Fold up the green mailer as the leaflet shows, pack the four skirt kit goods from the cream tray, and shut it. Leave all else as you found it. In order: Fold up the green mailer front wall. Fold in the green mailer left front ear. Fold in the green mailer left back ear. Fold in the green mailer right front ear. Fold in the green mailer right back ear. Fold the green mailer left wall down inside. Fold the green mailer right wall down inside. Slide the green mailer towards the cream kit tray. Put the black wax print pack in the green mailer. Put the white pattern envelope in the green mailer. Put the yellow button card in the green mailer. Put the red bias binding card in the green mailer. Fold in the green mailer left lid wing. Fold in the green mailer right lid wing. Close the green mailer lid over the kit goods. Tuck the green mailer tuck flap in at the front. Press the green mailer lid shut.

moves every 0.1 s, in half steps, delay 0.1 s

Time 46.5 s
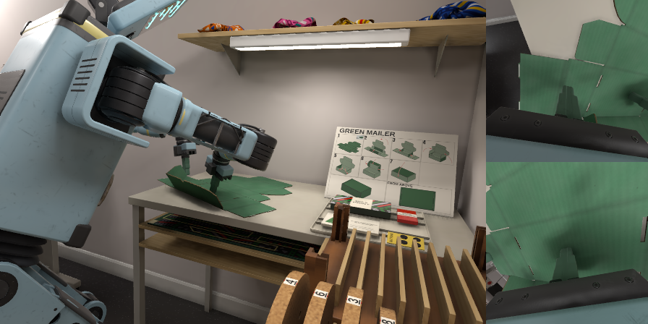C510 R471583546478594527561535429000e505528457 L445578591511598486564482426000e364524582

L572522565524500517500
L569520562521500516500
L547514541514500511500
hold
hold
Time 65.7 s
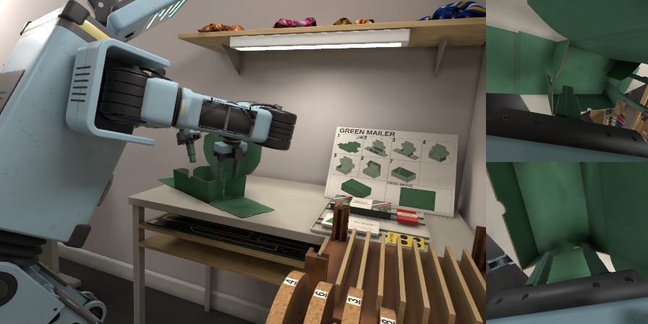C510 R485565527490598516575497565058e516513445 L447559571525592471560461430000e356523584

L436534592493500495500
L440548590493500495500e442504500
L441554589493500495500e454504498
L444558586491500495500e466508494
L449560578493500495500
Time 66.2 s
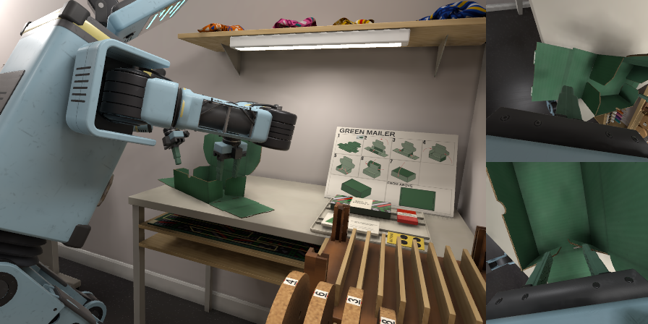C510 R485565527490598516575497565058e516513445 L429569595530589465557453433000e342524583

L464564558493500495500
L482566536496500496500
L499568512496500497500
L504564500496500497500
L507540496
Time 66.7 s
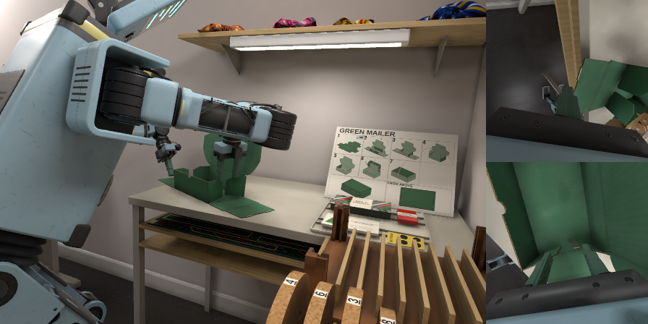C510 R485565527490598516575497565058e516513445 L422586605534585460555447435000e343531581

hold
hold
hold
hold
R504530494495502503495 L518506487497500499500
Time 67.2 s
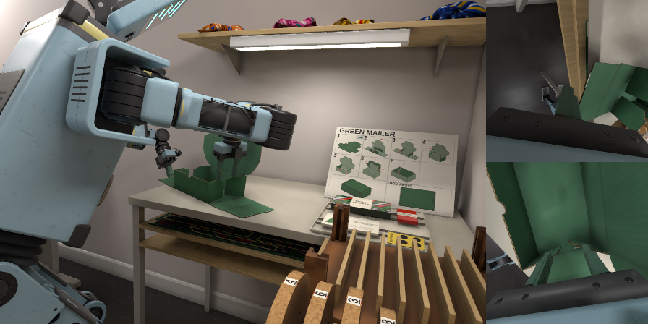C510 R485565527490598516575497565058e516513445 L422589605535585460555447435000e343531580

R504532494 L534502474494502496500
R502532495495502503495 L531474473494502496500
R504532494 L519438484495502498500
R502530495494500501500 L519416480496500497500e493470512
L527412469496500497510e495470512
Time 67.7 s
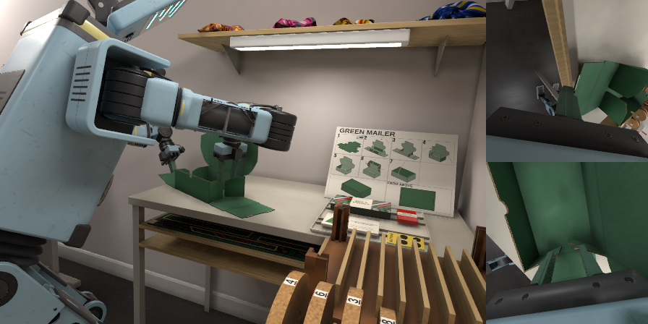C510 R484566527490598516576497565046e516514445 L428578600537582456553443437000e344529581

R504528494 L538416455501500502509e505472511
L547420446505500506528
L552434439514500511500
L557450434522500518534
L558470431527500523500
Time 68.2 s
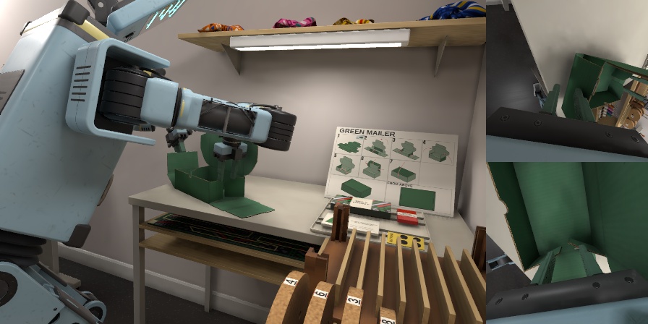C510 R484566526490598516575497566047e516514445 L440559585530588464557453433042e351522584

L555486435529500523528
L541494456528500522500
L527498473525500519500
L522512478515500513500
L526530472
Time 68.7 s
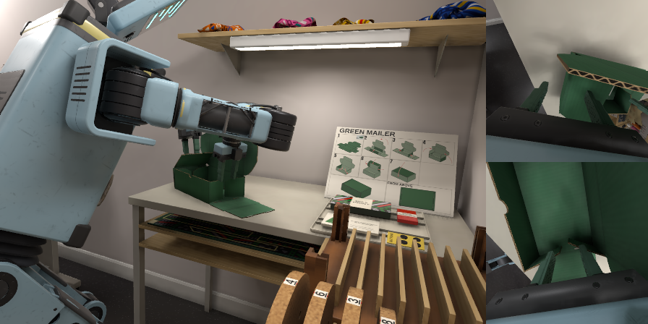C510 R484566526490598516575497566047e516514445 L450557573514598484563479425070e367518583

L524546472e522514491
L522552476502500499500
L514546484513498496500
L511540490528496489495
L505538497537496484494
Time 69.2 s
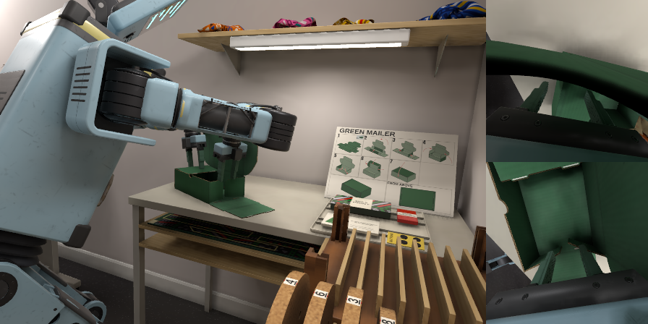C510 R484566526490598516575497566046e516514445 L455567568516598491563483425070e370521581

L503536501539496483500
L500536504539498483495
L497536508536498482500
L494534510523498489495
L495530512
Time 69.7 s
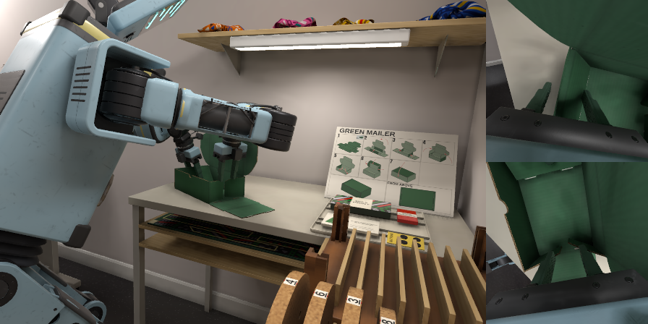C510 R484566526490598516575497566046e516514445 L454576568531592525564500423054e365527581

L495522512501500502495
L495516509
L495508509501500502495
L496500511504500503500
L495498512504500504495
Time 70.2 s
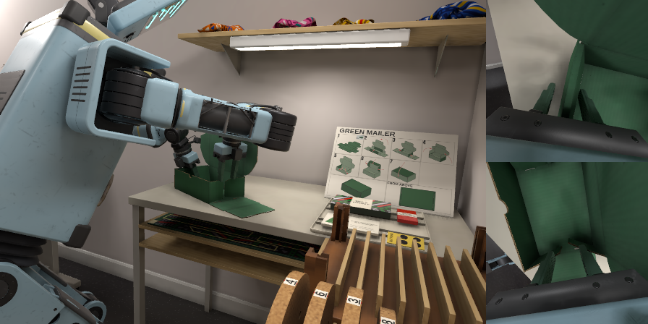C510 R484566526490598516575497566046e516514445 L453579569531591526564500423045e364528581

L495494512504500504500
L495492512504500504495
L496492511
L497494508503498501495
hold
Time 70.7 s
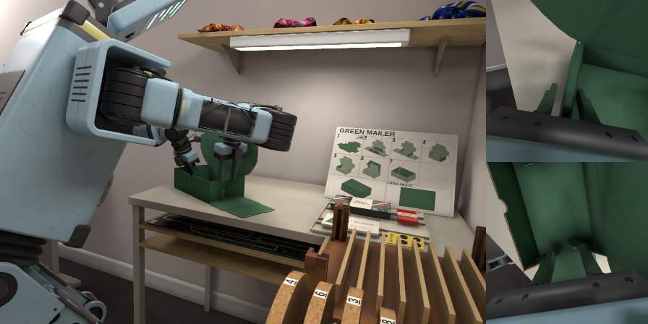C510 R485566526490598516575497566046e516514445 L453577570530591528564503423033e364527581

L497498508501498502495
hold
L498500510502500504495
hold
L498498510503500501493
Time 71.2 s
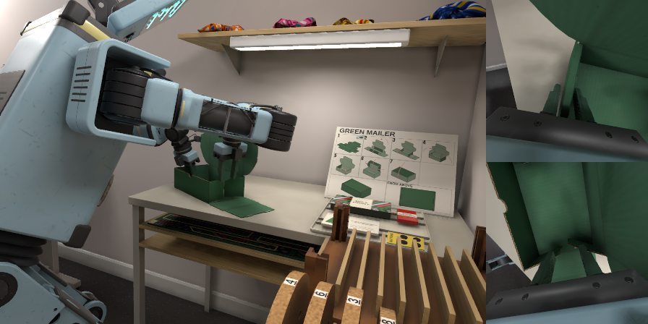C510 R484566527490598516575497566046e516514445 L453577570529592527564503423026e364527581

L497494508
L495492509503498501493e500488504
L495494509502498504500
L499498507502500504495
hold
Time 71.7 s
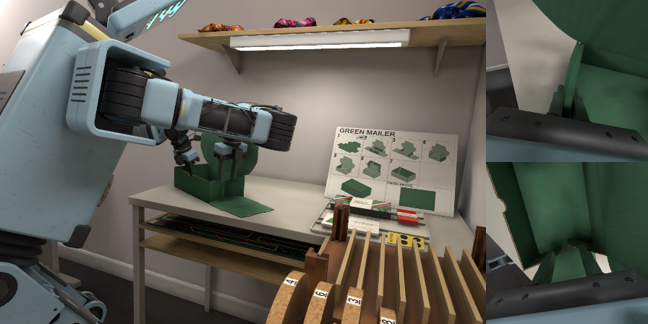C510 R485566526490598516575497566046e516514445 L452576570530591528564503423009e364526582

L500500504501498502497
hold
L500500504501500502497
hold
hold
L500512504
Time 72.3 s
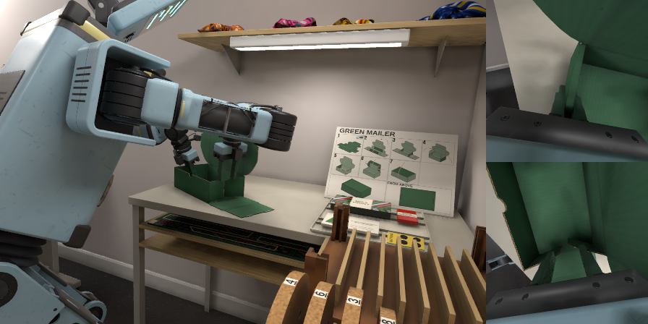C510 R485566526490598516575497566046e516514445 L452576570530591527564502423009e364526582

L500526504
L500534504
L500538504504498504508
L498548505
L498554505
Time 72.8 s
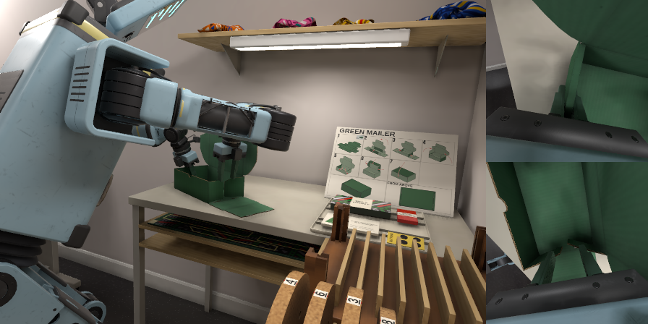C510 R484566526490598516575497566046e516514445 L452580570531591527564501423010e363528581

L498538505504498504508
hold
hold
hold
hold
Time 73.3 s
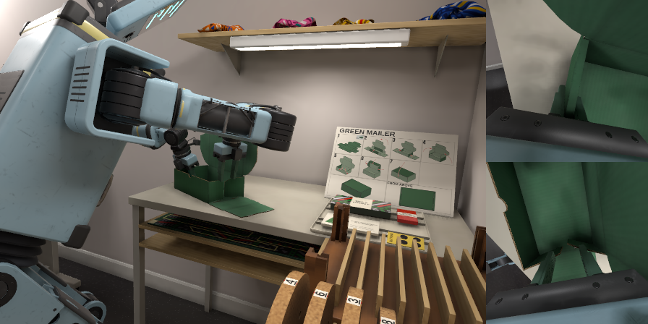C510 R484566526490598516575497566046e516514445 L452581570531591527564501423010e363529581

hold
R505518488494504501518e502498495 L503518505501498502505
R507506483494506501528 L504504504499500498500
R510498479 L506500504
R508490476496506504495 L504500507502496499500
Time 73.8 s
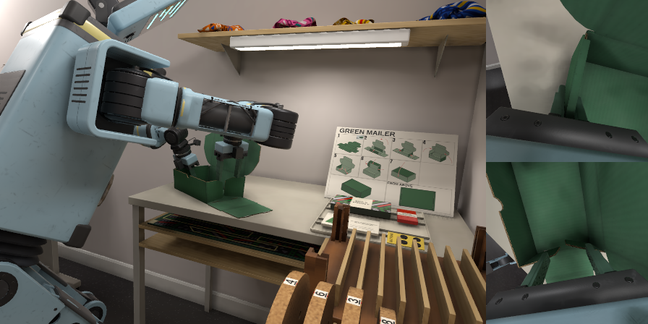C510 R486564524490598515577498563074e517512443 L453581570531592524562500421009e362528581

R514474469500526513495
R526462463503548521495
R532466457504558527500
R531476458503558530495
R531484458502558530495e509500422 L500502500496500496500
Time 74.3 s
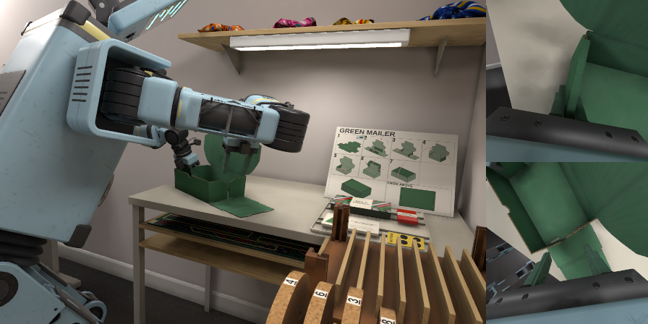C510 R493557514479595523595514528060e521512427 L453581571531592525564500423009e363528581

R532486460502556530495 L500500500491500491500
R533486459502556530495 L498500501488500490500
R532490457500558531495 L498500501488500490500
R537496453498558532495 L499500503488500490505
R540504449496554533495 L500498500488500490500
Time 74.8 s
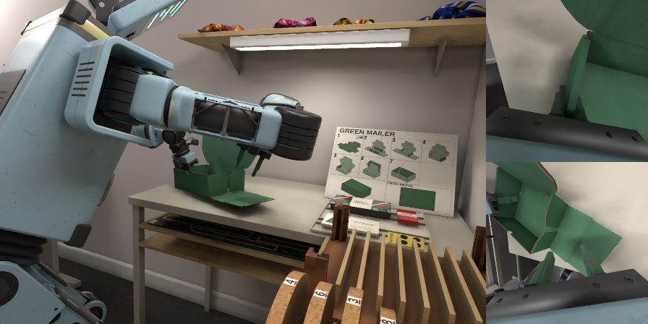C510 R502553503468588537588541477047e521513406 L453581571538591517563487423009e357529581

R546518444495554536495
R549532440495550536495 L500500500496500497500
R544554445495542531495
R533572459497532526495e485512461
R522576485498520519495e493514486
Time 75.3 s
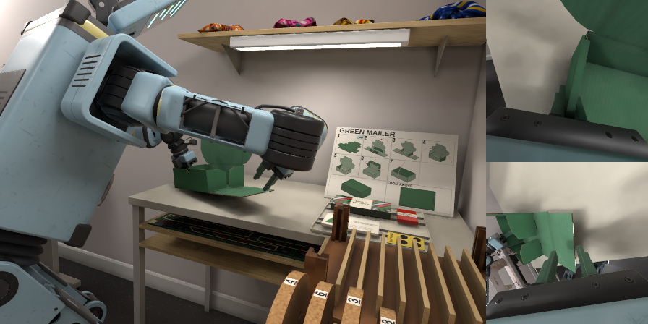C510 R514564489461579548555561444035e517515389 L452581571541590514563483424009e355529581

R512566510499512512495
R491544536496506502495 L500500500504500504500
R475522548496502496495 L502502499510500506500
R469498546495498494495 L508500489510502506500
R476482532492498493500 L503504496511500508500e524494499
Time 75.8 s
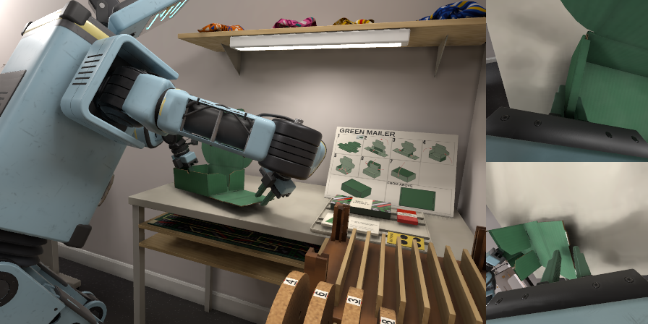C510 R511574497462580547550561438022e518519396 L452581572536591519564491423009e358529581

R469452537493500495500 L504502496511500508500
R457432553493500495507 L504502496510500506500
R450432565485498487500 L501502497506500504500
R445446569478498482522
R444464572473500477500e509466623
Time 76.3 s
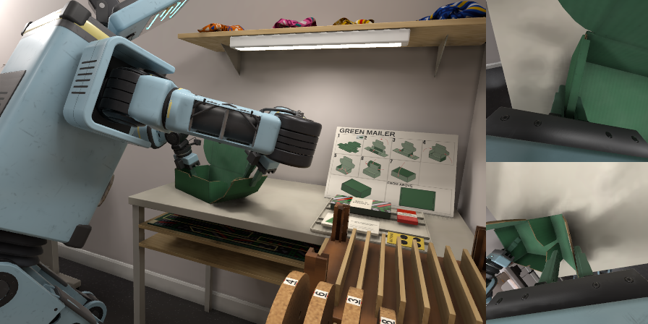C510 R500559510470588537556547432043e521514413 L453581571531592525564500423009e363528581

R450480565471502477527e499464625
R465490546472500478500e492466606
R478496528475500481500e488474584
R479510526486500489500
R475526530496500496500
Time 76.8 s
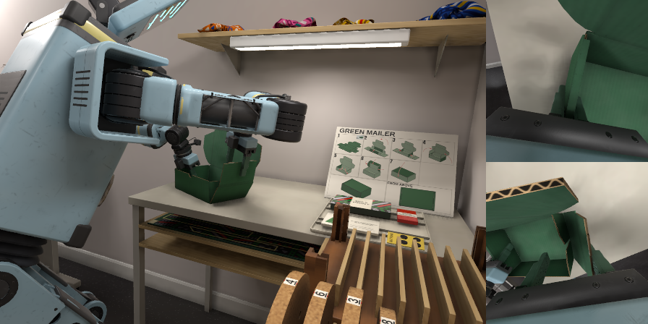C510 R491557522487598516562521424070e519507439 L453581571530592525564500423009e363528581

R477542529
R482548527501500497500 L502502499
R486544518504502485500
R490542512506504471495
R487554506507504465500
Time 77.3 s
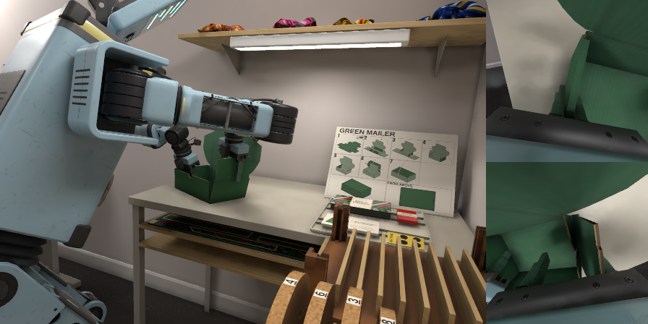C510 R488564528500599517563513423070e516509447 L452581571530592525563500423009e363528581

R486564503512502461500
R485576496515502459495
R501500502500500504500 L504502503500498500500
hold
R511504513516502501504 L506500504
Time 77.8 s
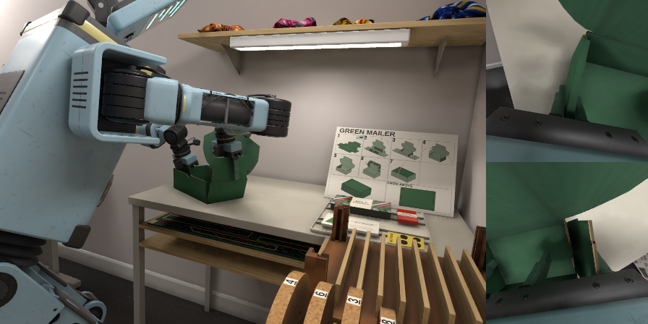C510 R488564528510599510563502422063e514507451 L452581571530592524563499423009e362528581

hold
hold
R509490482505500502500
R519474462503500505500
R529462450503500510500
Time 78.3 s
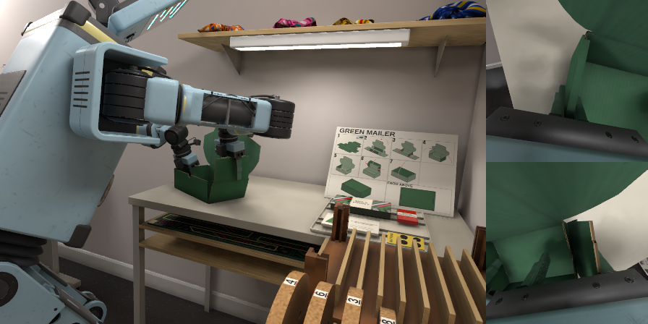C510 R491561524509598515563505423068e517507446 L452581571530592524563499423009e362528581

R532458447504500512495
R538458441508498516500
R543460434511498522495e519488395
R548472425514498524495
R553482422520496526495
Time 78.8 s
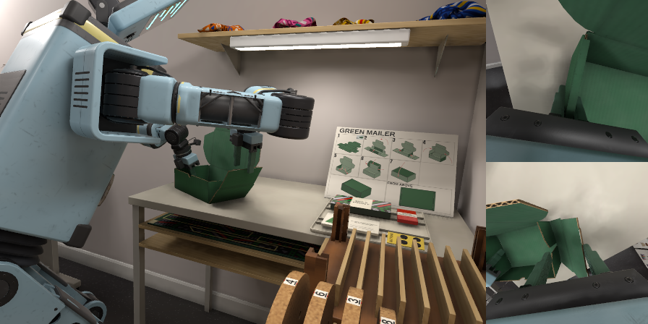C510 R502551508493597522562522424058e522504420 L453581571531592524563499423009e362528581

R553508427522496527495
R550530438523498524495
R540552454522498522495
R527566469521498521495
R511576490516498514495
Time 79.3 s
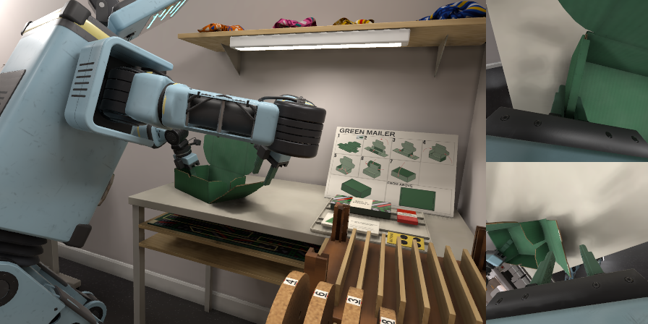C510 R513560493471587541556550434046e519511394 L453581571531592524563499423009e362528581

R500576504512500510495e494524492
R495552509507500505495
R492524506501500502495
R491508509500498500495
R501500502500500500495
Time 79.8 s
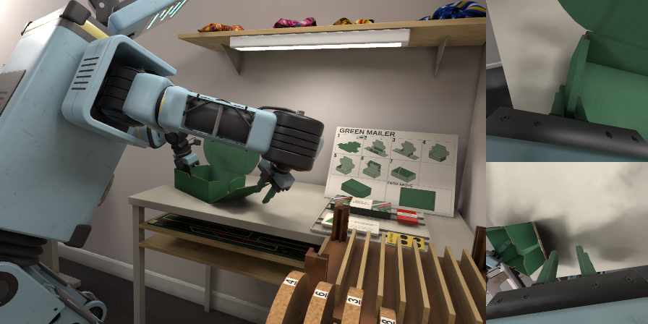C510 R513571494467583545554556437033e518515394 L452581571530592524563500423009e362528581

R502500499500500500495
R499500498500500500495
R500500500500500500495
R500500500498500501495
R500500500497500499495
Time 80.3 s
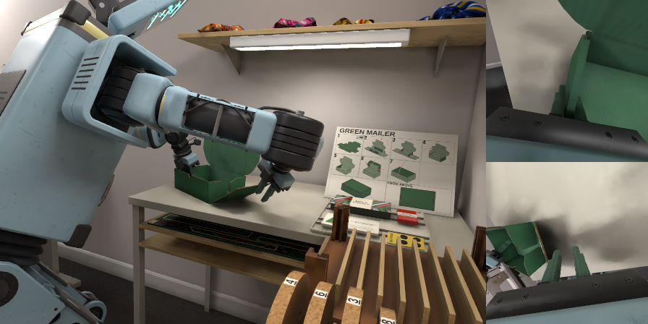C510 R513571494466583545553556437020e518515394 L453581571530592524563500423009e362528581

R500500500499500498495
R500500500500500500495
R500500500501500502495
R500500500500500500496
R500500500500500500497
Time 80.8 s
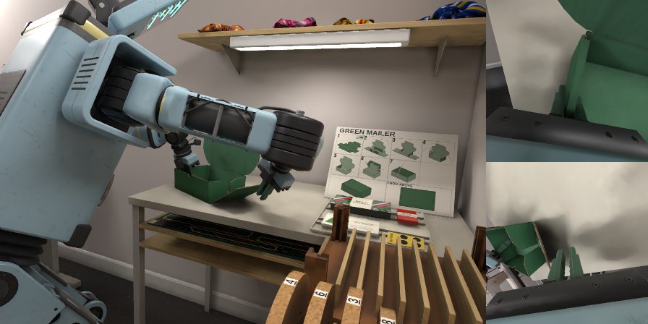C510 R513571494466583545553556437008e518515394 L453581571530592524563499423009e362528581

hold
R500500500500500500497
R491500513501502502500
R480500528500502504500
R473488536498500505500
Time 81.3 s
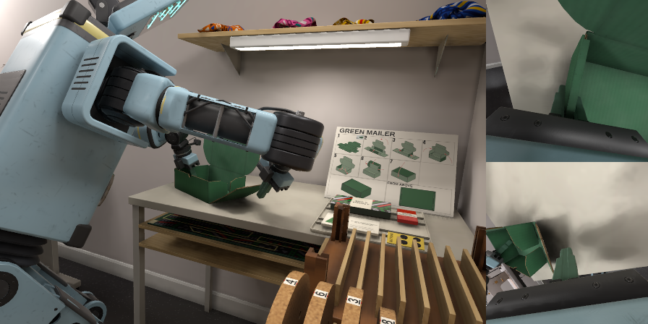C510 R511571497465582545552557436000e519516396 L452581571530592524563500423009e362528581

R473472536499500503509
R474462533500500500500
R473462531496500497528
R460460546488500493500
R450458562480500486528e516472595
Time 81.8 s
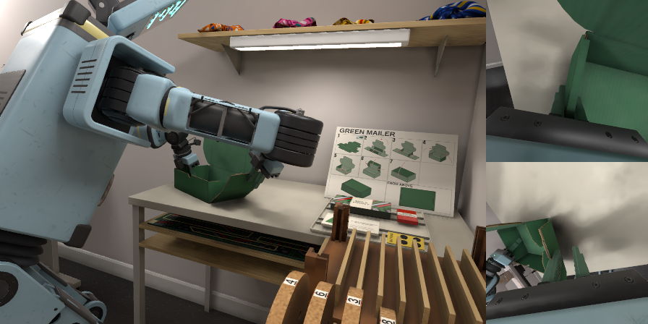C510 R505562504466583544552555435028e520515402 L452581571530592525564500423009e362528581

R442474573472498480500
R444492572469498477528
R459498552469500477500
R468506536472500478500
R480510528483500484500
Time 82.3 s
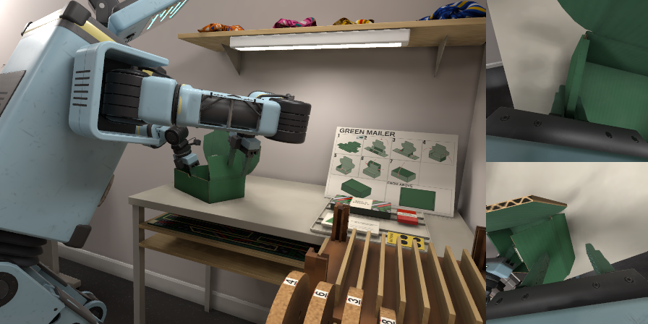C510 R492556521484597519560525424070e520506435 L452581571530592524564500423009e362528581

R476522532
R477538531
R480548528500500500500
R486546520501502488500e490510525
R489538514505504473495
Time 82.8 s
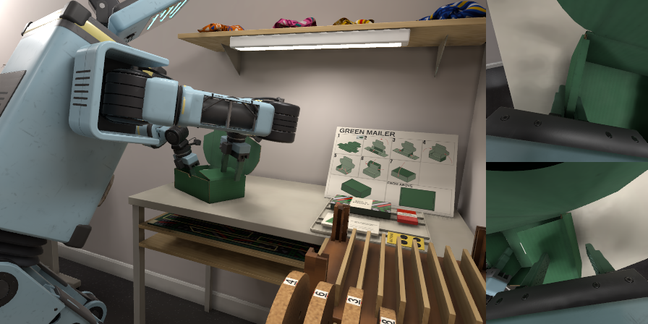C510 R487565528491598517561519423070e517509445 L452581571530592525564500423009e362528581

R495532507508504462500
R498534501508504458495
R503534496507504456500
R505534493506502459495
R506534490506502471500
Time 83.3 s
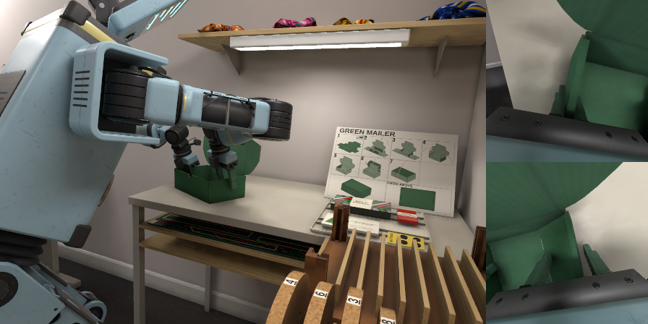C510 R486573528527593525563503422056e514510451 L452581571530592524563500423009e363528581

R508530489503500487495
R508524489499500498500
R507516492498500501495
R505508493497500499500e503492496
R507500492496500497495e502490499
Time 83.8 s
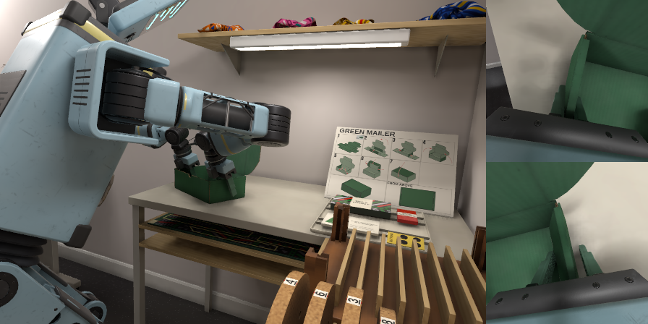C510 R488578526532591526562500422047e514512450 L453581571530592524563499423009e363528581

R506494495496500497500
R503492496495500498495
R501490497496500497500
R503492496498500496495
R504494498499500498500
